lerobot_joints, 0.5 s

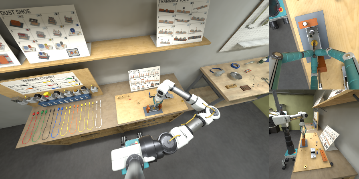R joints 83 78 -78 119 -89 95 -96, 378 -321 191, -1 0 -100, 73 -68 -1, 3, tips 0 -8 199, 8 4 199, -7 4 199. Torso joints 435. Base. Camera 49 -25 1087, 53 -11 -84, -21 -98 0
{"j1.pos": 82.7, "j2.pos": 78.3, "j3.pos": -78.2, "j4.pos": 119.2, "j5.pos": -89.3, "j6.pos": 94.7, "j7.pos": -96.4, "grip.pos": 2, "thumb_x.pos": 0.0, "thumb_y.pos": -7.6, "thumb_z.pos": 198.6, "index_x.pos": 7.5, "index_y.pos": 3.6, "index_z.pos": 199.2, "middle_x.pos": -6.8, "middle_y.pos": 4.4, "middle_z.pos": 198.7, "t1.pos": 435.4, "forward.pos": 0.0, "left.pos": 0.0, "turn_left.pos": 0.0}

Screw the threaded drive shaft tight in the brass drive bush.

{"j1.pos": 83.2, "j2.pos": 78.3, "j3.pos": -79.1, "j4.pos": 119.3, "j5.pos": -89.5, "j6.pos": 94.4, "j7.pos": -24.4, "grip.pos": 0, "thumb_x.pos": 0.0, "thumb_y.pos": 2.4, "thumb_z.pos": 195.6, "index_x.pos": -6.5, "index_y.pos": -3.4, "index_z.pos": 193.2, "middle_x.pos": 5.2, "middle_y.pos": -3.6, "middle_z.pos": 193.7, "t1.pos": 436.0, "forward.pos": 0.1, "left.pos": 0.0, "turn_left.pos": 0.0}
